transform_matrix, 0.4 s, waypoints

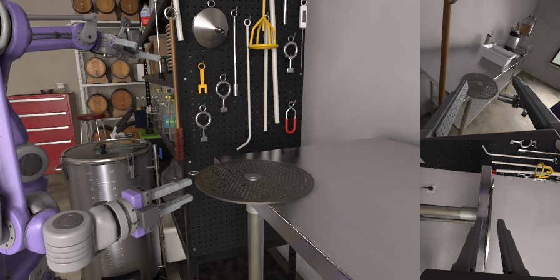R 350 -218 527, 87 50 0, 0 0 100, 25. L 318 134 837, 49 -85 -19, -76 -52 38, 80. Camera 247 -771 767, 27 94 -23, 96 -29 -4
right matrix: -0.500 0.000 0.866 0.350 0.866 -0.001 0.500 -0.218 0.001 1.000 0.001 0.527; gripper: 0.025
left matrix: 0.429 -0.760 0.489 0.318 0.040 -0.525 -0.850 0.134 0.902 0.385 -0.195 0.837; gripper: 0.080

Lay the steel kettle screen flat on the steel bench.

right matrix: -0.501 -0.001 0.865 0.350 0.865 -0.009 0.501 -0.218 0.008 1.000 0.005 0.526; gripper: 0.000
left matrix: 0.429 -0.759 0.489 0.318 0.040 -0.525 -0.850 0.134 0.902 0.385 -0.195 0.837
